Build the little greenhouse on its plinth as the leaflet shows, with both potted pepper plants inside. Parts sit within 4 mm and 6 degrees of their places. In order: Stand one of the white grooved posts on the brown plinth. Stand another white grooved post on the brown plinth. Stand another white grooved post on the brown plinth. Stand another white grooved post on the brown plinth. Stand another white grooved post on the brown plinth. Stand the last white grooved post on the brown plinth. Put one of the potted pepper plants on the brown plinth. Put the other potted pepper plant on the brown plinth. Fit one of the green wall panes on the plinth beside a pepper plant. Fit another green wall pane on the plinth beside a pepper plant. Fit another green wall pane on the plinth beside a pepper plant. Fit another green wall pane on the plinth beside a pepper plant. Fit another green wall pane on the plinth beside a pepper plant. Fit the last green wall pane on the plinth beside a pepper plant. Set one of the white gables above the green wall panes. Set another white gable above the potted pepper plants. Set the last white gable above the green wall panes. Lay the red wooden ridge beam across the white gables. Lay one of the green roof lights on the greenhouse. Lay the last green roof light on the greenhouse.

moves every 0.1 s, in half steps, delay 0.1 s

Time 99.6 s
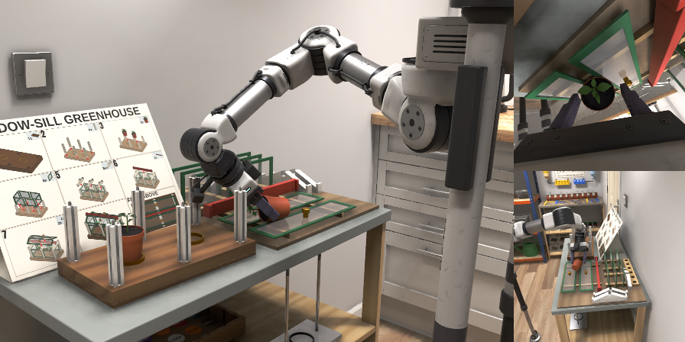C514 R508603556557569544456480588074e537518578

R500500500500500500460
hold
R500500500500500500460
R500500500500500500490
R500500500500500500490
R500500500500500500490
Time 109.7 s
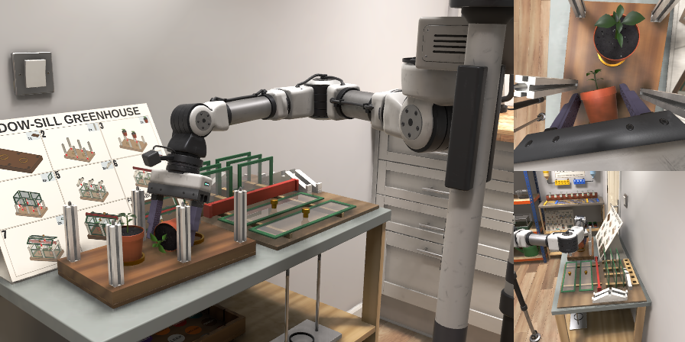C514 R461604506484592465410500543072e540546584

R500498500500500500460
R500500500
R500500500500500500460
R500500500500500500460
R500500500500500500490
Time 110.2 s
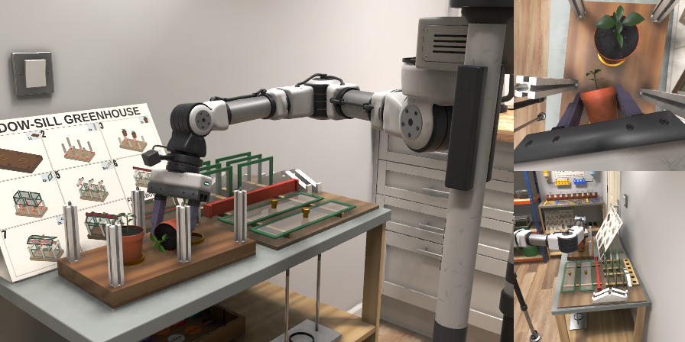C514 R461603506484592465410500543056e539546584

R500500500500500500490
R500500500500500500490
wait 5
R500494500
R500484500
R500472500
R500464500e499472498
R500458500
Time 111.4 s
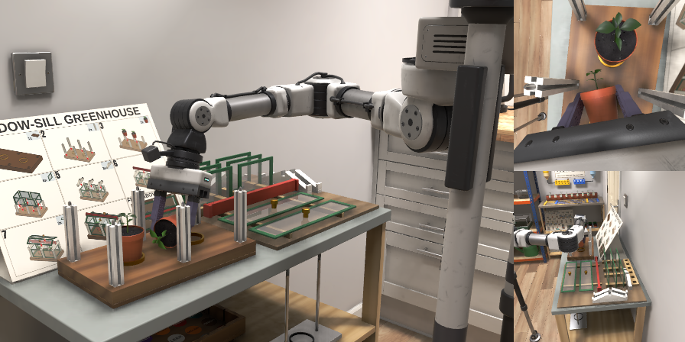C514 R461601506484592465410500543056e540544584

R500456500
R500468500
R500482500
hold
hold
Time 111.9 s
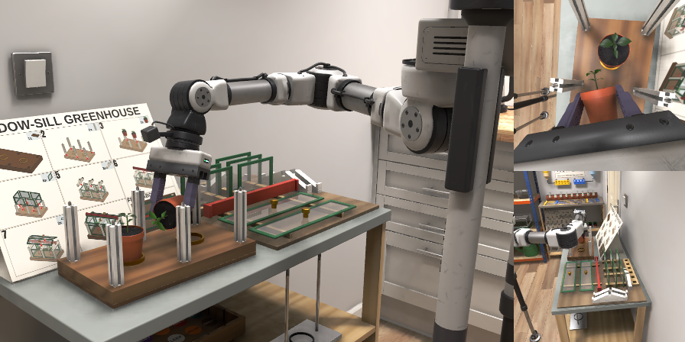C514 R461593506484592465410500543056e540539584

hold
R500482500
R500462500
R500442500e501466497
R503434505
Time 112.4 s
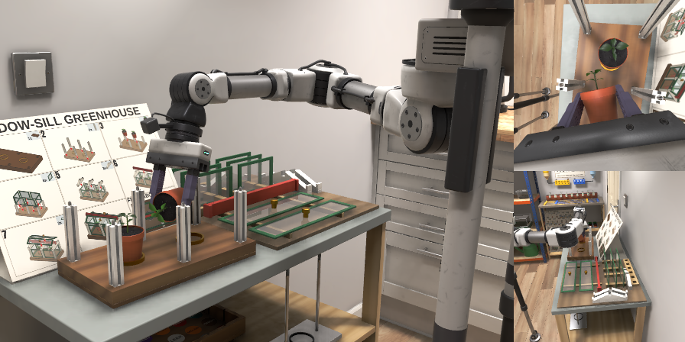C514 R461588506484592465410500543056e540538584

R515444524498502501500
R529464546497506502500
R545488568497508502500e583510535
R555502584495508503500e601518536
R564514590495508503500e617530535
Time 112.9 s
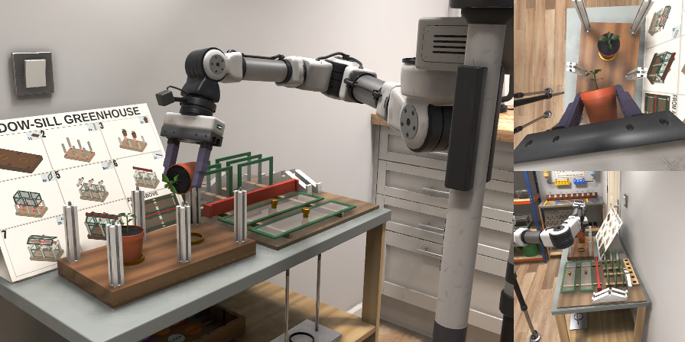C514 R468578516481591464411500547056e549534588

R566520591495510503500e619536527
R569526587495510503500e619536517
R569528584495510503500e620540510
R571530583495508503500e619540501
R573528582495508503500e617540490
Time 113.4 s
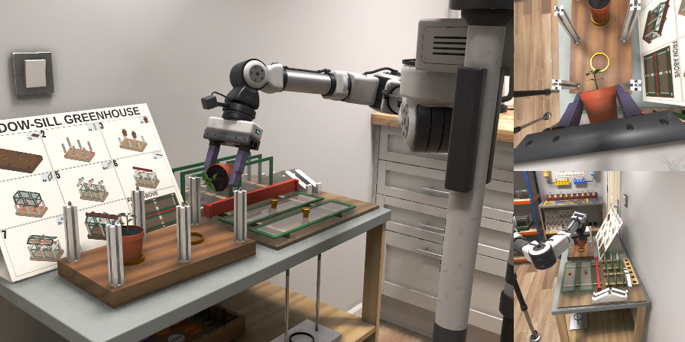C514 R486584540473588461416499554056e585545594

R574534581495508503500e614542482
R575528578495510503500e612538475
R578534576494510502500e610542468
R580530575494508502500e601536462
R581532572494508502500e594534458
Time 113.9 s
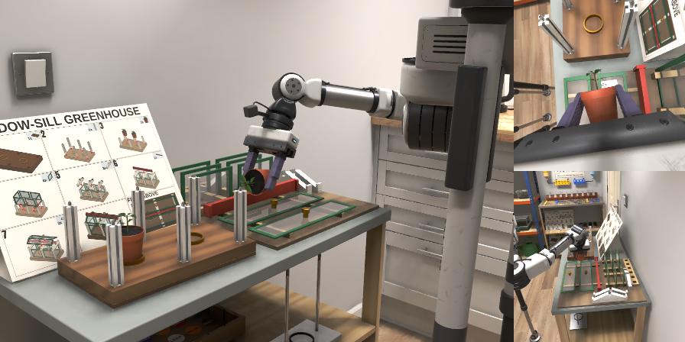C514 R503591557468586459420499560056e608554589

R581530572495508503500e586534453
R581532569495508503500e580534450
R580530563495508503500e572528450
R568524552494508502500e556520458
R553518540496506500500e539514468
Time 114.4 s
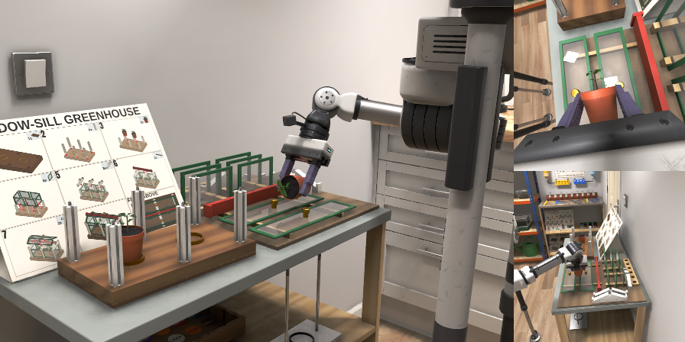C514 R523599574462582458425499566056e630562577

R532512525e522508482
R516506511e509502492
R504502502500500500500e502498499
hold
hold
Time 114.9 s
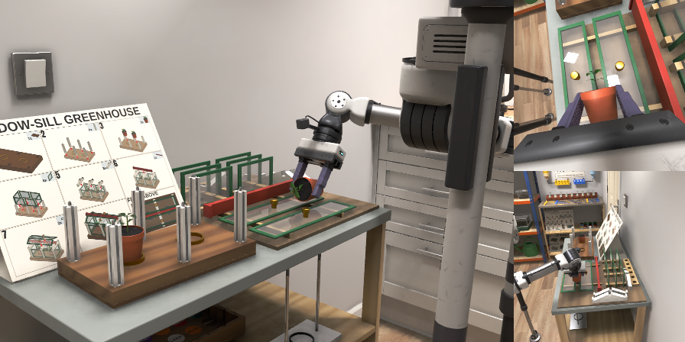C514 R529601579461582457426500567056e635564572

R500498500
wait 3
R500508500
R497514499
R498518501501502502500
R498516501
R500512500
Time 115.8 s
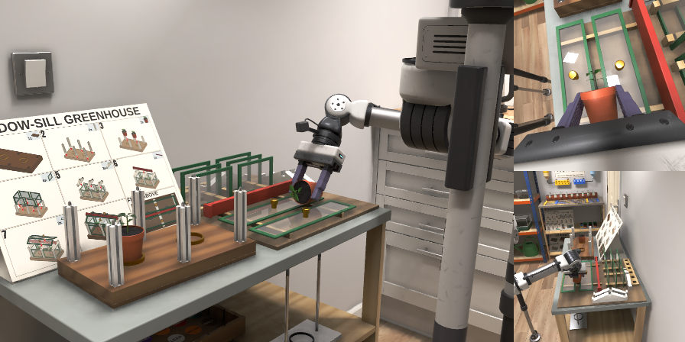C514 R528603579461582457426500568056e635566572

R500508500
hold
R500502500
hold
hold
R500500500500500500516
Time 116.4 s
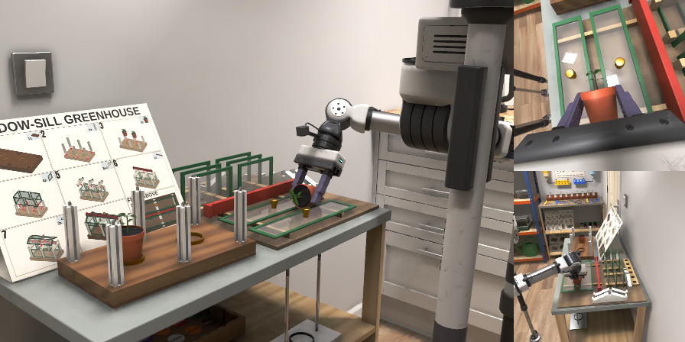C514 R528605579460582458427499568056e635567571

hold
hold
hold
hold
hold
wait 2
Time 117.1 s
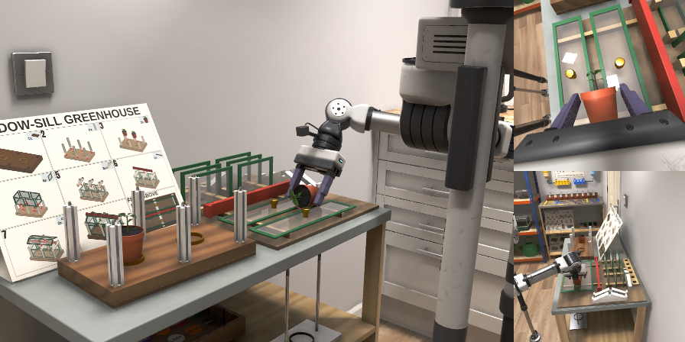C514 R528605579460582458427499568072e635567571

hold
hold
hold
hold
hold
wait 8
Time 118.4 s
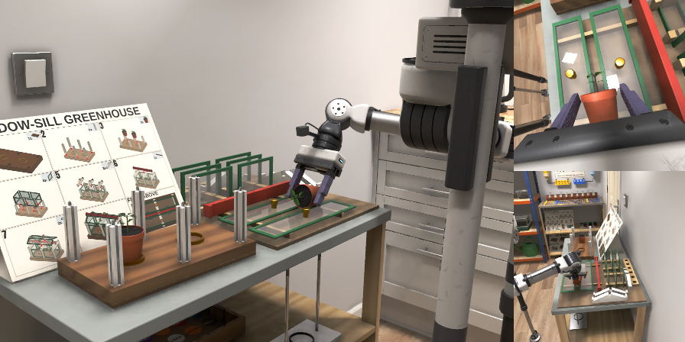C514 R528605579460582458427499568072e635567571

hold
hold
hold
hold
hold
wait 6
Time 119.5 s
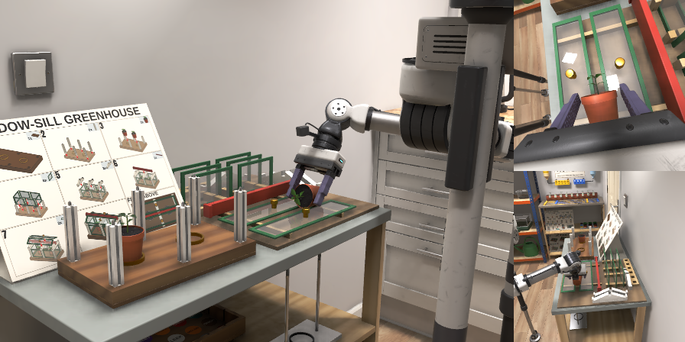C514 R528605579460582458427499568072e635567571

hold
hold
hold
hold
hold
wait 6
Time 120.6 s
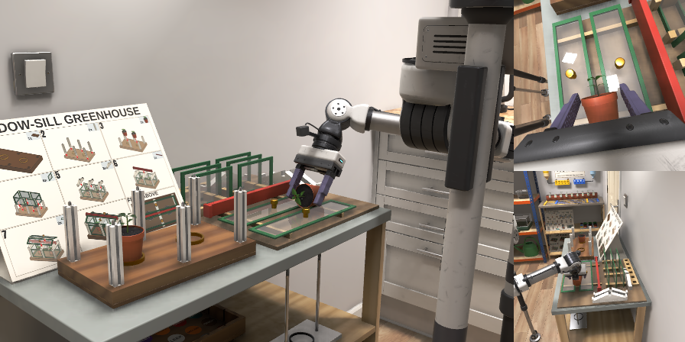C514 R528605579460582458427499568072e635567571

hold
hold
hold
hold
hold
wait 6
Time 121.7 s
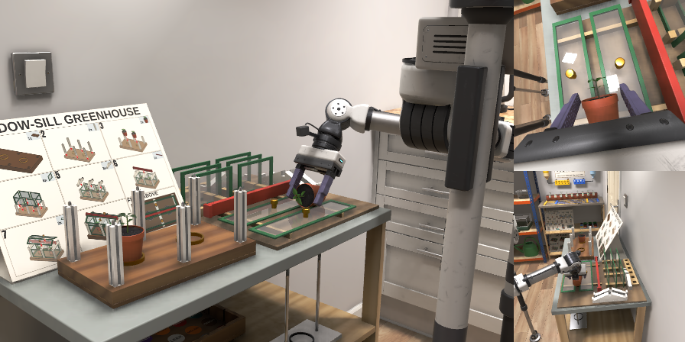C514 R528605579460582458427499568072e635567571

hold
hold
hold
hold
hold
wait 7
